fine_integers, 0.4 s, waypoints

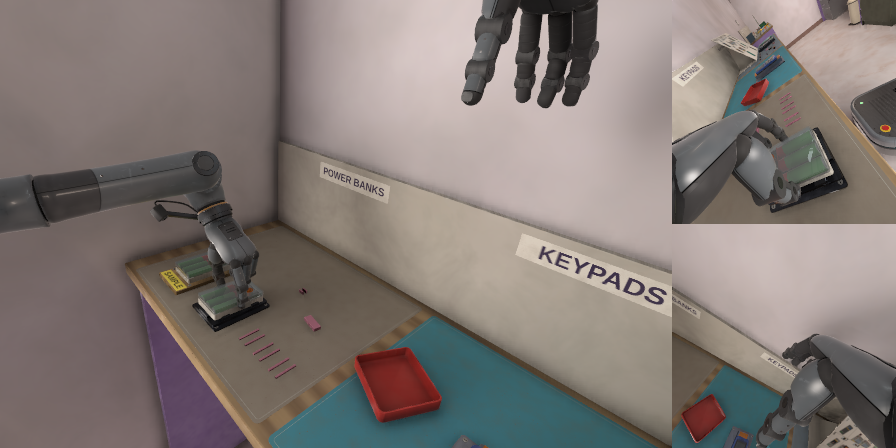R 606 34 441, 0 0 -100, 100 0 0, 96, tips 17 -13 122, 29 106 124, 6 107 125, -18 107 121. L 467 410 36, -1 0 -100, -26 96 0, 39, tips 14 -10 123, 27 -87 125, 6 -45 63, -14 -43 56. Camera 246 -154 457, 58 70 -42, 79 -61 7
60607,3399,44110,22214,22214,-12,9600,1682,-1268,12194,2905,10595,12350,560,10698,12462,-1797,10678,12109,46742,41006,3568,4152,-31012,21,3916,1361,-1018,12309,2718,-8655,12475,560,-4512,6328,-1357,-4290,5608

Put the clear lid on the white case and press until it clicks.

60588,3437,44137,22209,22221,-4,9600,1682,-1266,12195,2905,10593,12350,560,10697,12462,-1797,10676,12109,46901,40976,3802,3897,-31073,-12,2420,1899,-4634,11529,2434,-5131,11800,560,-4522,6336,-1338,-4300,5611
